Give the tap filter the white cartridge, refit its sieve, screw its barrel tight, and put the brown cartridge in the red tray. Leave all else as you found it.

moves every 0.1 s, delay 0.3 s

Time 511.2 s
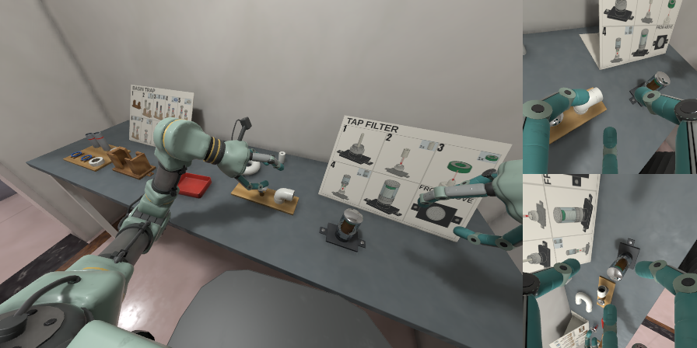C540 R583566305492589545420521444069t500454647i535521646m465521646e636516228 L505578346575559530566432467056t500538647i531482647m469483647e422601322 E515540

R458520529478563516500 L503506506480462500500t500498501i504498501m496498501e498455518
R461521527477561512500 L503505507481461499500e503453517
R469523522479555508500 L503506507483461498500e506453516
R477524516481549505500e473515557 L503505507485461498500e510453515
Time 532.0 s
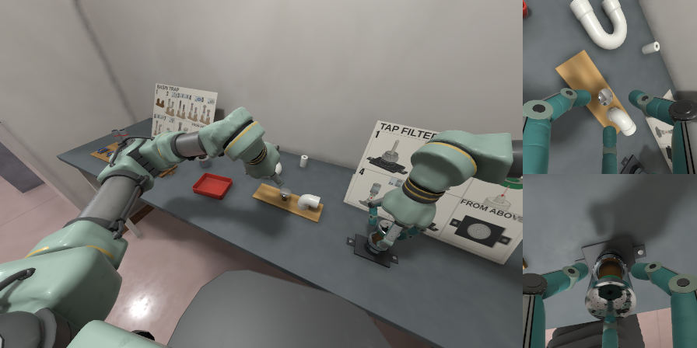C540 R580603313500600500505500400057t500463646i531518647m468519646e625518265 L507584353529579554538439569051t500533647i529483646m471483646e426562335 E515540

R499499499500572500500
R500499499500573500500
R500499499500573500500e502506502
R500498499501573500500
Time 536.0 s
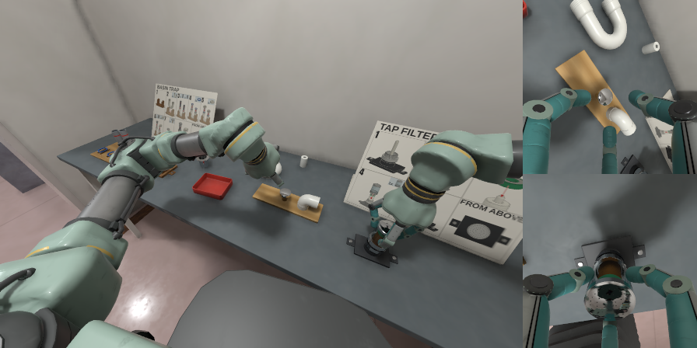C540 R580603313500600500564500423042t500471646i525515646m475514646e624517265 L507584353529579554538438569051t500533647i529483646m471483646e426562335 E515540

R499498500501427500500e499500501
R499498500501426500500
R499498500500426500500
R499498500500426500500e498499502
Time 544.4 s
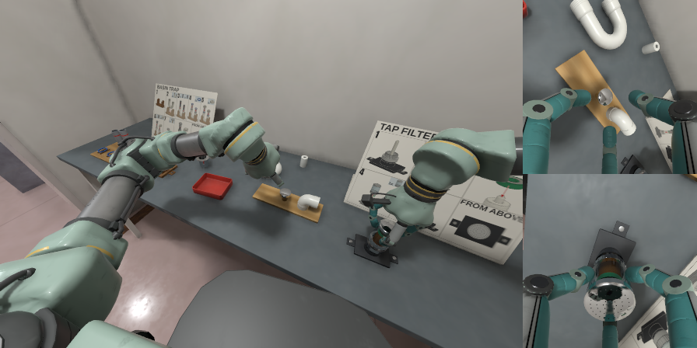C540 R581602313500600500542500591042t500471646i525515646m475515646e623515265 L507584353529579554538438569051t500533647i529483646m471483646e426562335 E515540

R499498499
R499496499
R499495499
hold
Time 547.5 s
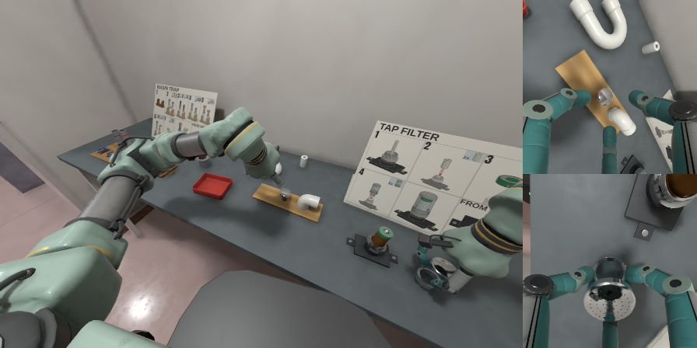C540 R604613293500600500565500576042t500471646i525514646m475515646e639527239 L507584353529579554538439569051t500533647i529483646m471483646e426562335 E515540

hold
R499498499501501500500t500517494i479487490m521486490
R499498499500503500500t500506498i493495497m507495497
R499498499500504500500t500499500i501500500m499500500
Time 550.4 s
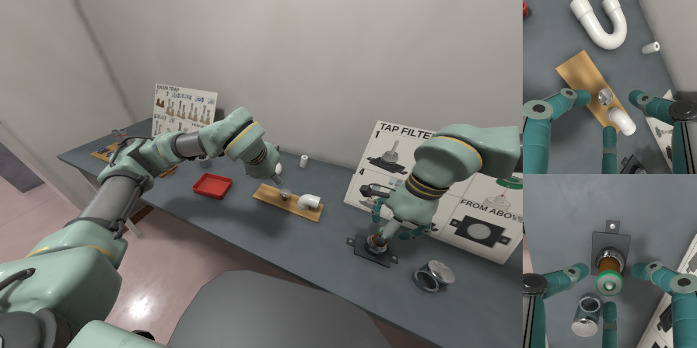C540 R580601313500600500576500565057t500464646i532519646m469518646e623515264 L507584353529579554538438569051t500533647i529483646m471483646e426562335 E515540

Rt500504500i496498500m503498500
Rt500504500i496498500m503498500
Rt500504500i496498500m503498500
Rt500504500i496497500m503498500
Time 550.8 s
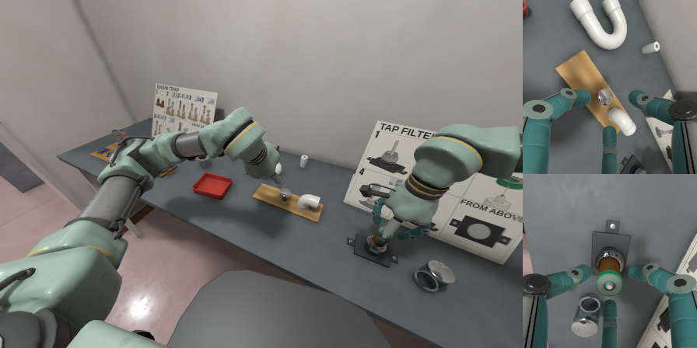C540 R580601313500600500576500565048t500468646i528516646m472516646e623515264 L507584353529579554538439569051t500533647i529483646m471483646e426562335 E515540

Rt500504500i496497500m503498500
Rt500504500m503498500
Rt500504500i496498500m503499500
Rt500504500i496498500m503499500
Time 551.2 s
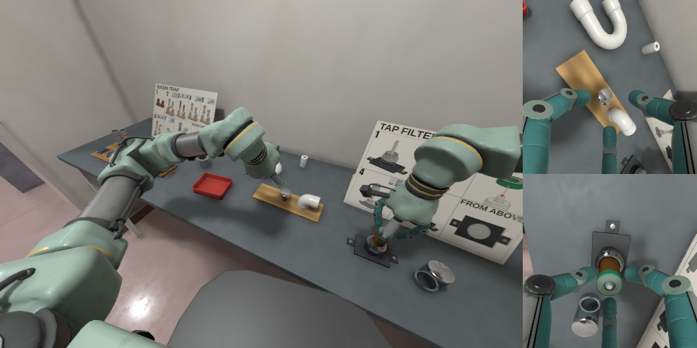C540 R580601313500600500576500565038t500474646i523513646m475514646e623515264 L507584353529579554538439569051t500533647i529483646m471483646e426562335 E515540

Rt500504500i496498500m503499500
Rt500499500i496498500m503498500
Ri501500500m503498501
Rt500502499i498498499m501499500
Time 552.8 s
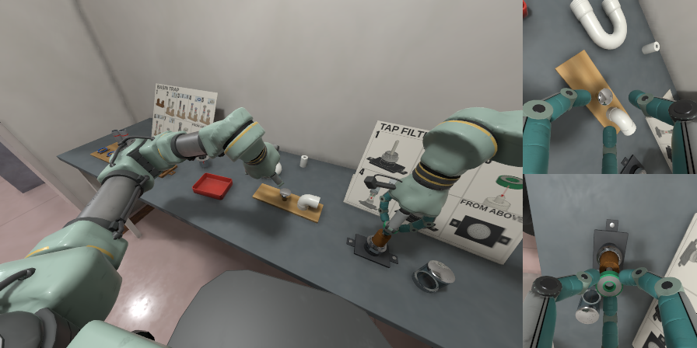C540 R580593314500600500576500565027t500478646i517510646m481512646e622510261 L507584353529579554538438569051t500533647i529483646m471483646e426562335 E515540

hold
R506487499503503497500e501497494 L512499492499505501500e508494502
R515477499507506494500 L526498485499510501500e518486504
R534475499511510491500 L543498477498516502500e528477507
R551482499514513489500 L554497471497519502500e536474507
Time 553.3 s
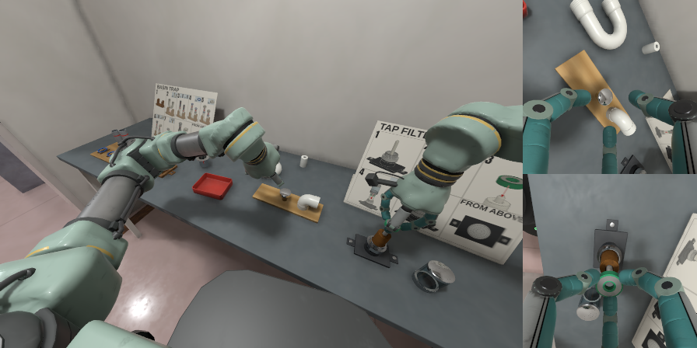C540 R581591313501600501577499564027t500478646i517510646m481512646e622510261 L508584353529579554538439569051t500533647i529483646m471483646e427562335 E515540

R564491499516514488500 L560499467497522503500e544477506
R570495500518515488500t500508497i490495496 L563498466497523502500e550486504
R571496501519515488500t500510496i488494495m510493496 L564498465498524501500
R571496501519514488500t500511496i487493494m511492495 L563499465498524500500
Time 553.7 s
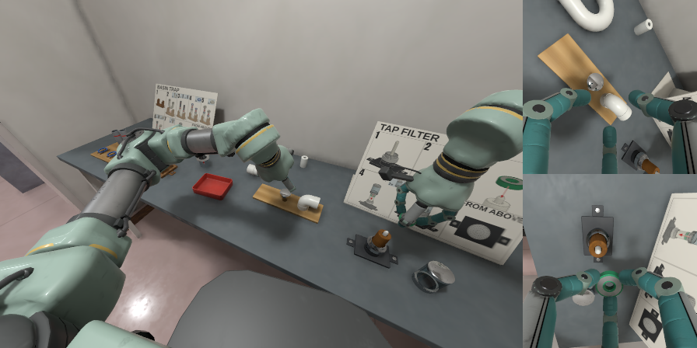C540 R595585314512598514583482553027t500478646i517511646m481512646e626508250 L523584345537581545552442562051t500533647i529483646m471483646e437554337 E515540

R569496501519513489500m512492495 L563498465499525500500
R566496500519513490500m513492494e521525465 L563498465499525499500
R559497500518511492500e519527469 L563498465500525498500
R551497500516510493500t500511495m513493494e516526474 L563499465500524497500
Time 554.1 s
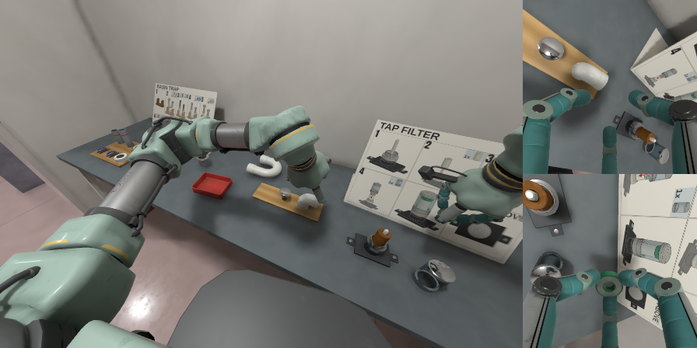C540 R615584316525592529587465536027t500479646i516511646m480511646e633512237 L542583335545583534566444549051t500533647i529483646m471483646e454552338 E515540

R541497500513508494500e511521481 L562500465500524497500
R531497500510506495500t500507497i492495496m509495496e508518486 L560504466500524496500
R519497500 L551516471501524496500
L539531477501522495500
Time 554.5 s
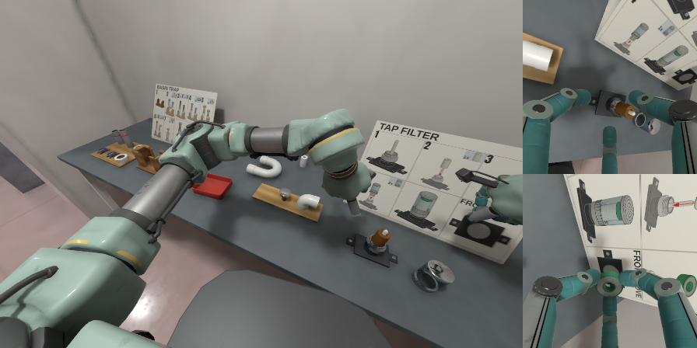C540 R636584317538582543586452515026t500479646i516511646m480512646e638521227 L565584323554582518578443527051t500533647i529483646m471483646e470555336 E515540

L523541486501516496500
L510543493
L502537497
L499529498
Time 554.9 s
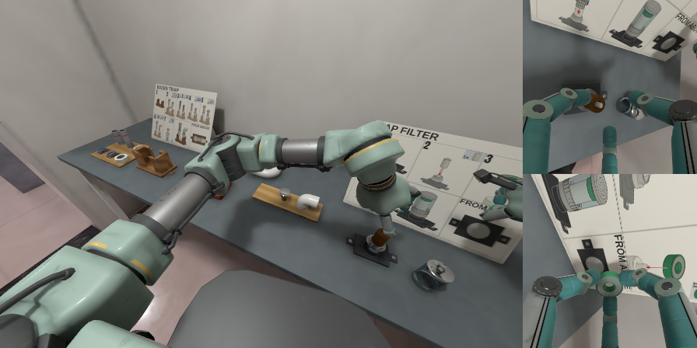C540 R641583317541579546586449511027t500479646i517511646m480512646e639524225 L579590315559580506580440509051t500533647i529483646m471483646e480563332 E515540

L499518498
L499509499
hold
hold
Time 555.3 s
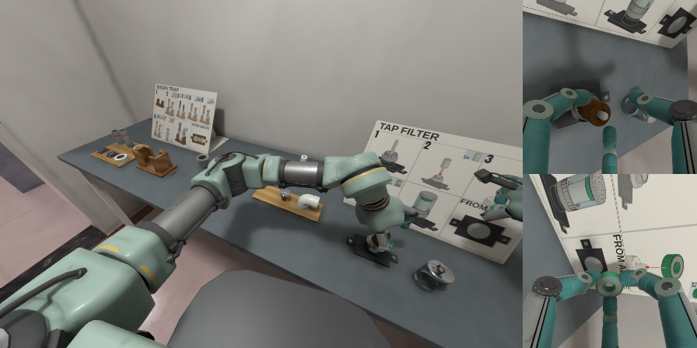C540 R641583317541579546585449510027t500479646i517511646m480512646e640524224 L581602314561579503579439505051t500533647i529483646m471483646e480572331 E515540

hold
hold
hold
hold
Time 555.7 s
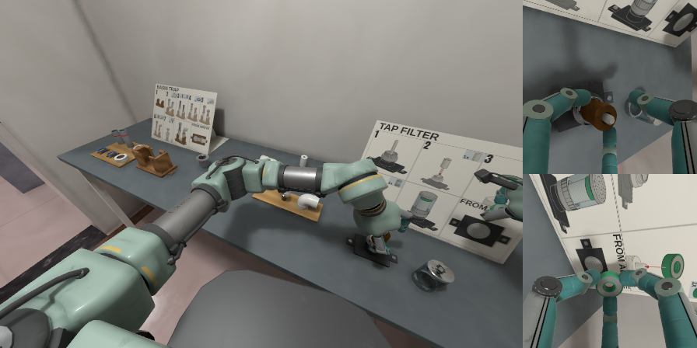C540 R641583317541579546585449510027t500479646i517511646m480512646e640524224 L581604314561579503579439505051t500533647i529483646m471483646e480572331 E515540

L498498500
hold
hold
L498498499
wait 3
Li492504501m508505501
hold
Li491505500m508505500
hold
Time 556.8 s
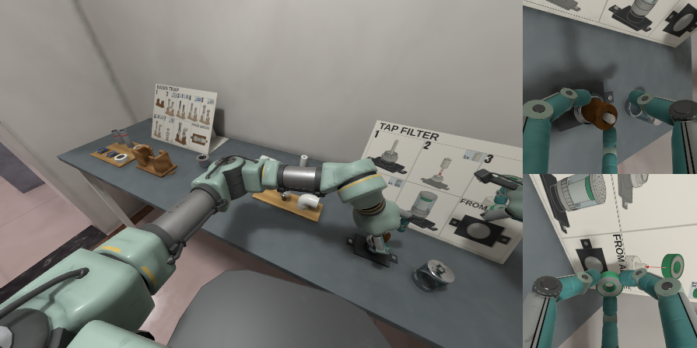C540 R641583317541579546585449510027t500479646i517511646m480512646e640524224 L581604314561579503579439505050t500533647i528484647m472484647e479572331 E515540

Rt499508497i493494497m510496496
Li498501499m504502499
Li497501499m506503498
Li496502499m507503498
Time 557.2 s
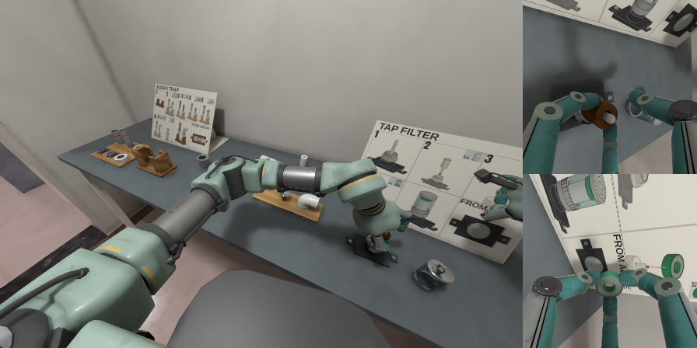C540 R641583317541579546585449510027t500479646i517511646m480512646e640524225 L581604314561579503579439505039t500533647i521488647m478488647e479572331 E515540

Rt499507497i491495496m508494496 Li495502498m508503497
Li494502498m509503497
Li493501498m510502497
hold
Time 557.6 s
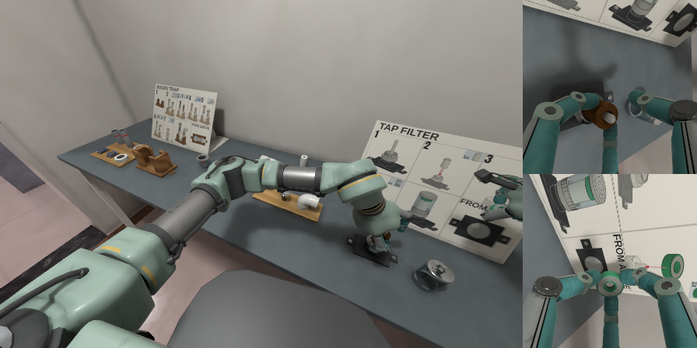C540 R641583317541579546585449510027t500479646i518511647m481513646e640524225 L581604314561579503579439505038t500534647i521489647m479489647e479572331 E515540

hold
L499488500
L499476500
L499460500
L497449500e505469502
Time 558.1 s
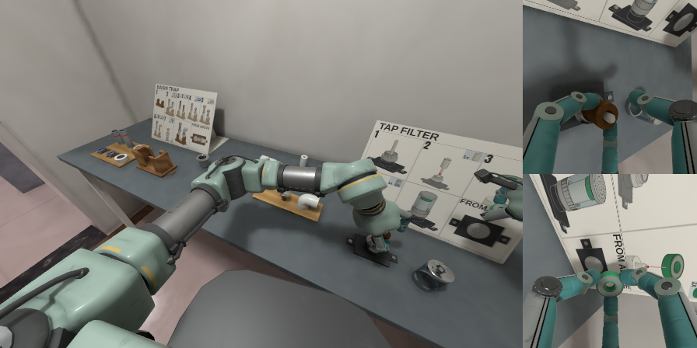C540 R641583317541579546585449510027t500479646i518511647m481513646e640524225 L581603314561579503579439505037t500533647i521489647m480489647e479572332 E515540

L489443502500498500500
L478446504500496500500
L460466507500494500500
L446487510500493500500
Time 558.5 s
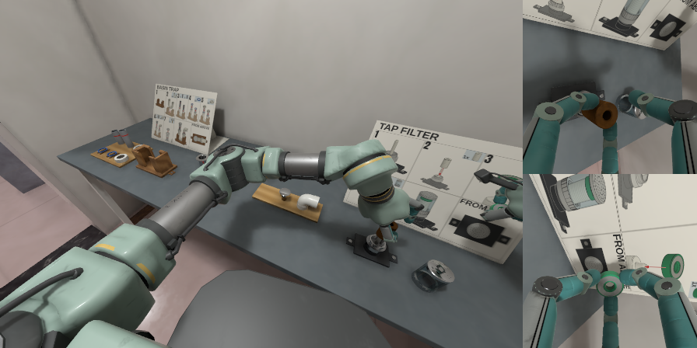C540 R641583317541579546585449510027t500479646i518511647m481513646e640524225 L580589314561579504579439505037t500534647i521488647m480489647e480563332 E515540

L436504512500492500500
Ri490496496 L432511513500492500500
L432515513500492500500
L433519513500492500500
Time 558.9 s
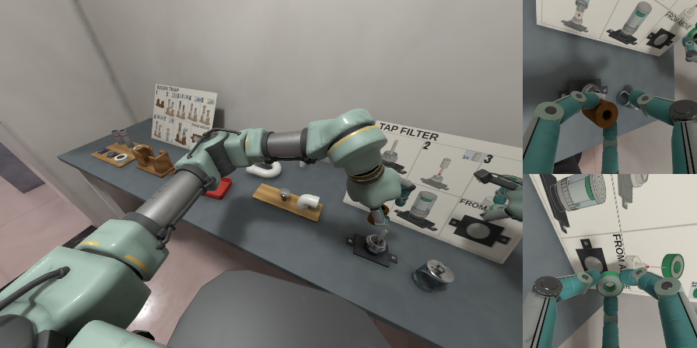C540 R641583317541579546585449510027t500479646i518511647m481513646e640524225 L566582317561579508578439511037t500534647i521489647m481489647e468558336 E515540

L438528512500491501500
L445537510500491501500
L459546507500492500500
L472550504500493500500
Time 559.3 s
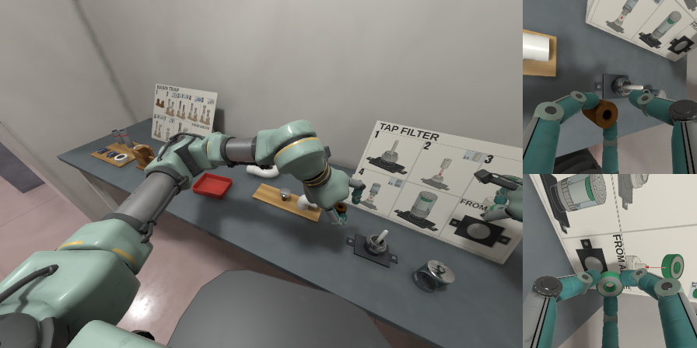C540 R642583317541579546585449511027t500479646i517512647m480512646e640524224 L543590322560579515576438519037t500534647i521489647m481489647e447563338 E515540

L484549502500495500500
L492543500
L497534499500498500500
L498525499
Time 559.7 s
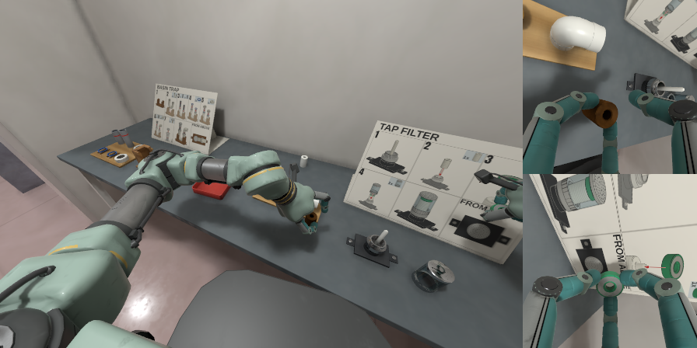C540 R642583317541579546585449510027t500479646i517512647m480512646e640524224 L534606324559579519575438525037t500534647i521489647m481489647e435574335 E515540

L499515500
hold
hold
hold
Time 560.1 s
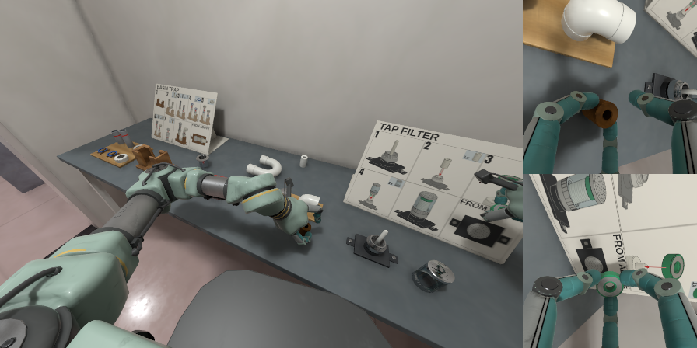C540 R642583317541579546585449510027t500479646i517512647m480512646e640524224 L533614324558579520574438526037t500534647i521489647m481489647e434581333 E515540

L499499499500501500500i499499500m499499500
L499499499500503500500m500499500
L499499499500504500500t500501500i501499500
L499499499500505500500t500503500i502499500m499499500
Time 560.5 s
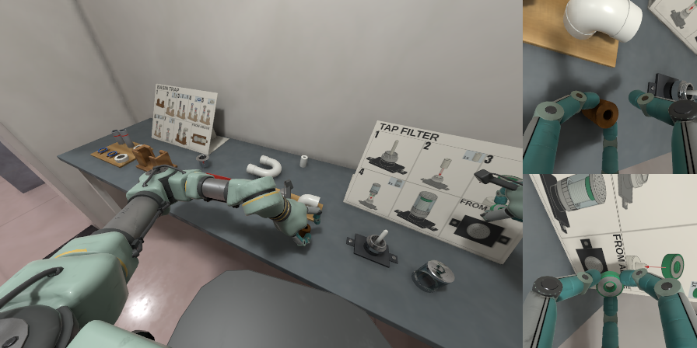C540 R642583317541579546585449510027t500479646i517512647m480512646e640524224 L533614324558579520575438526037t500534647i521490647m481490647e434582333 E515540

L499499499500504500500t500504500i503498500m498498500
L499497499500504500500t500505500i503498500m496498500
L499485499t500502500i507495500m491495500
L499470500501502500500t500498500
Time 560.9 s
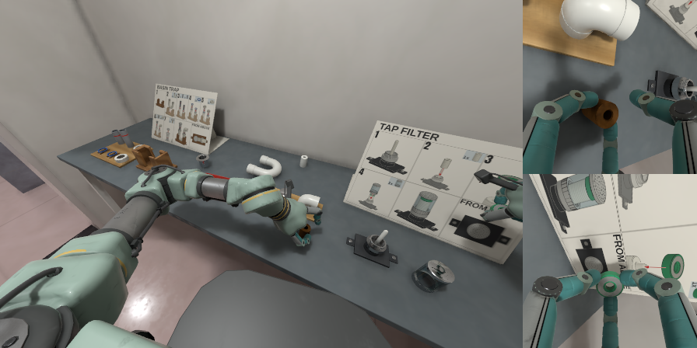C540 R642583317541579546585449510027t500479646i517512647m480512646e640524224 L533614324559579517576439522042t500536647i524489647m479489647e433581333 E515540

Rt499507497i491494495 L500454503504502501500t500495500i504496500m495496500
L501443508507503502500t500496500
L503442520509504503500
L504446534510505504500
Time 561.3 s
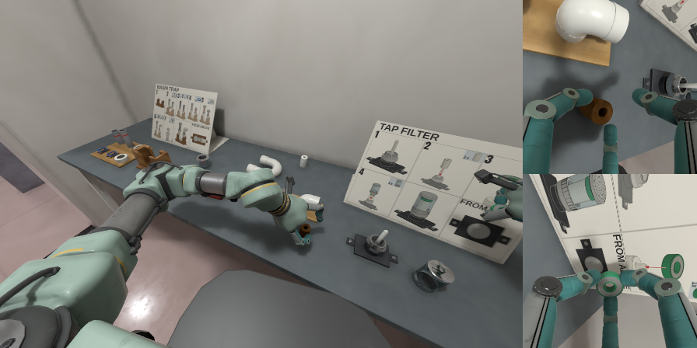C540 R642583317541579546585449510027t500479646i517512646m480512646e640524224 L534607324559579516576439519053t500536647i530484647m471484647e433576334 E515540

L507460548510505505500
L508473558510505505500
L510486564510505505500
L510493567511505505500
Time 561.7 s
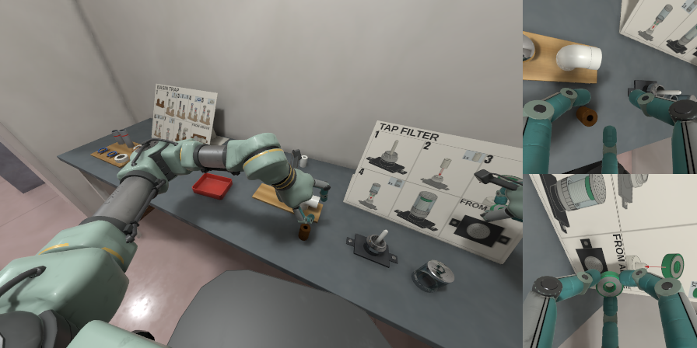C540 R642583317541579546585449510027t500479646i517511646m480512646e640524224 L535589336556580522580441508052t500534647i530483647m471483647e435561337 E515540

L510498568511505505500
L510498568511504505500
L510499568510504505500
L510499568510504505500
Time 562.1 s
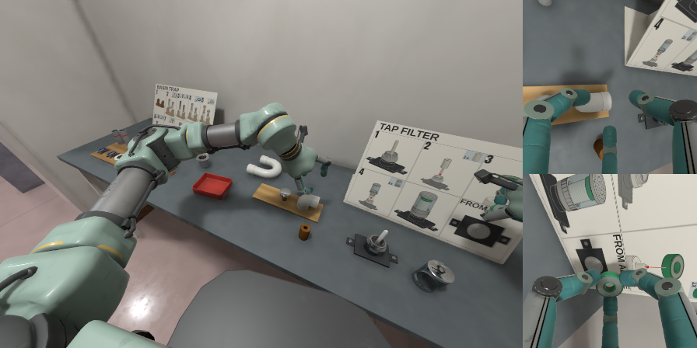C540 R642583317541579546585449510027t500479646i517511646m480512646e640524224 L538587355553580527584445498052t500534647i530483647m471483647e438556337 E515540

L510499569511505506500
L510499568511505506500
L510499568511505506500
L510501567510504506500
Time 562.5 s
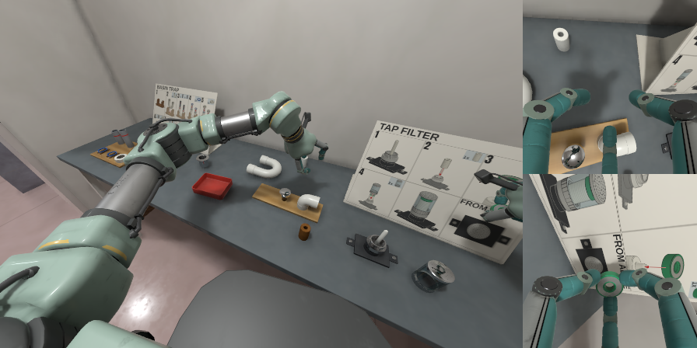C540 R642583317541579546585449510027t500479646i517511646m480512646e640524224 L542588377550580533587451488052t500534647i530483647m471483647e446553338 E515540

L509508563510504506500
L508517556510504506500
L506527542509503505500
L503533528507503505500
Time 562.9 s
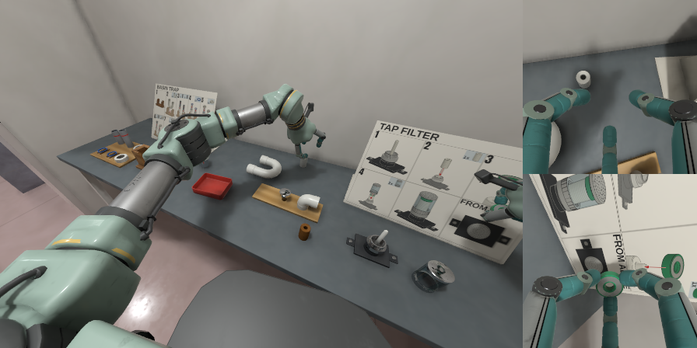C540 R642583317541579546585449510027t500479646i517511646m480512646e640524224 L545588400546580539589459479052t500534647i530483647m471483647e460551337 E515540

L501532515506502504500
L500528507505502503500
L499518502
hold
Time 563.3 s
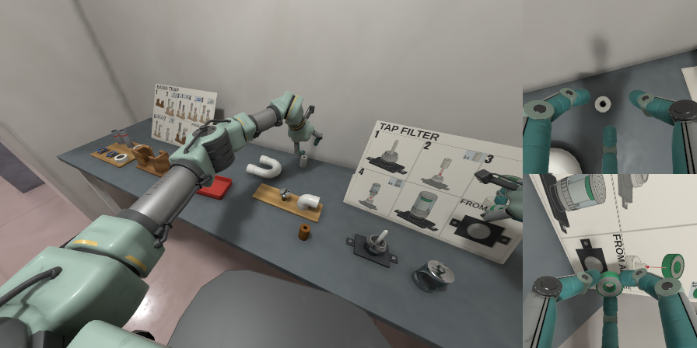C540 R641583317541579546585449510027t500479646i517511646m480512646e640524224 L546599412542579544590467472052t500534647i530483647m471483647e472555335 E515540

hold
hold
hold
hold
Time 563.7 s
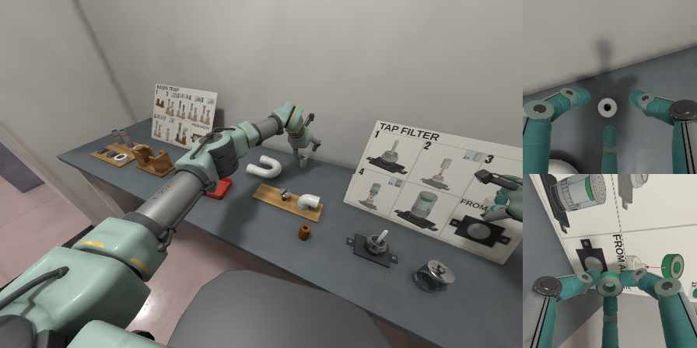C540 R641583317541579546585449510027t500479646i517511646m480512646e640524224 L547603413542579545590469470052t500534647i530483647m471483647e472558335 E515540

hold
L498499497
hold
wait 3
L496509498
